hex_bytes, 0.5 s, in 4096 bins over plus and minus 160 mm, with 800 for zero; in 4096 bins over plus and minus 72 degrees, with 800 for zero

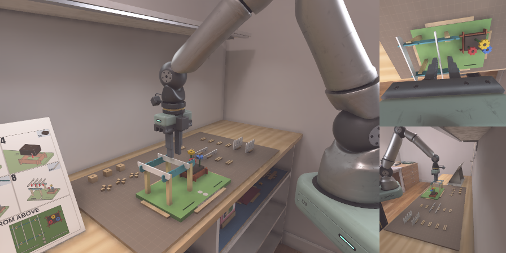R -46 259 639, 0 100 0, 66 0 75, 22. Base. Camera 1202, 0 27 96, 100 0 0

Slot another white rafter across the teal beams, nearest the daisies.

964C8C7E9801804B23CCB800800800
